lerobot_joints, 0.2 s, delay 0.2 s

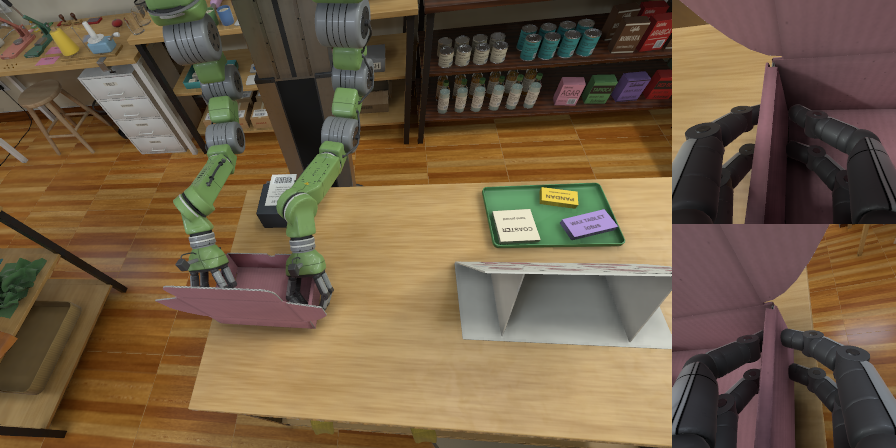R joints -4 -15 61 63 25 -70 119, 669 -138 45, 76 14 -64, -1 -97 -22, 2, tips 18 -15 145, 18 4 142, -18 9 143, -18 -10 144. L joints -16 -9 56 59 0 -71 123, 678 102 27, 76 8 -65, -1 -99 -15, 11, tips 18 11 144, 18 -16 145, -18 -13 144, -18 9 141. Torso joints 644. Base. Camera 956 289 829, -54 -15 -83, -5 99 -14
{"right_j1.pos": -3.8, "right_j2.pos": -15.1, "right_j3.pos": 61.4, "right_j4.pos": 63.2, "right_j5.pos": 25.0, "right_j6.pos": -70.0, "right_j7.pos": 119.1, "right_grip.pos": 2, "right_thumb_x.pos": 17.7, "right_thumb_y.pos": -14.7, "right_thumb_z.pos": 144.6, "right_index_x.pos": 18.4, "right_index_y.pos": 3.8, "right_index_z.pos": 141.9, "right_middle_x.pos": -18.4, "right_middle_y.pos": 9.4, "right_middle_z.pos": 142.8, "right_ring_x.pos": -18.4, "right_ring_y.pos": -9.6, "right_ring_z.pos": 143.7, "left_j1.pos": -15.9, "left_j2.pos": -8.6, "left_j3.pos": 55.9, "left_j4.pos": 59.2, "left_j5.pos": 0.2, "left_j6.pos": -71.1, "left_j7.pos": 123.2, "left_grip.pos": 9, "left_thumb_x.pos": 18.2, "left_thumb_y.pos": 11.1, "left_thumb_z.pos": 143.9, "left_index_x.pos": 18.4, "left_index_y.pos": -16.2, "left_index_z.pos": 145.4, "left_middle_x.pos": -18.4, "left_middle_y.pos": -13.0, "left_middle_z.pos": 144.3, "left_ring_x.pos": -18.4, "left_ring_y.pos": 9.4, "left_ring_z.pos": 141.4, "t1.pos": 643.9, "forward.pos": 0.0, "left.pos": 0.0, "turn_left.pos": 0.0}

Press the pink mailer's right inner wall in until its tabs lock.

{"right_j1.pos": -0.6, "right_j2.pos": -15.1, "right_j3.pos": 60.7, "right_j4.pos": 62.6, "right_j5.pos": 32.1, "right_j6.pos": -68.0, "right_j7.pos": 117.9, "right_grip.pos": 0, "right_thumb_x.pos": 19.0, "right_thumb_y.pos": 12.8, "right_thumb_z.pos": 129.4, "right_index_x.pos": 18.4, "right_index_y.pos": -18.2, "right_index_z.pos": 127.3, "right_middle_x.pos": -18.4, "right_middle_y.pos": -23.6, "right_middle_z.pos": 121.4, "right_ring_x.pos": -18.4, "right_ring_y.pos": 23.0, "right_ring_z.pos": 121.5, "left_j1.pos": -15.6, "left_j2.pos": -8.4, "left_j3.pos": 54.2, "left_j4.pos": 58.3, "left_j5.pos": -0.5, "left_j6.pos": -68.6, "left_j7.pos": 122.1, "left_grip.pos": 0, "left_thumb_x.pos": 18.2, "left_thumb_y.pos": 11.0, "left_thumb_z.pos": 143.9, "left_index_x.pos": 18.4, "left_index_y.pos": -7.5, "left_index_z.pos": 143.0, "left_middle_x.pos": -18.4, "left_middle_y.pos": -9.1, "left_middle_z.pos": 142.9, "left_ring_x.pos": -18.4, "left_ring_y.pos": 9.3, "left_ring_z.pos": 143.3, "t1.pos": 643.0, "forward.pos": 0.0, "left.pos": 0.0, "turn_left.pos": 0.0}
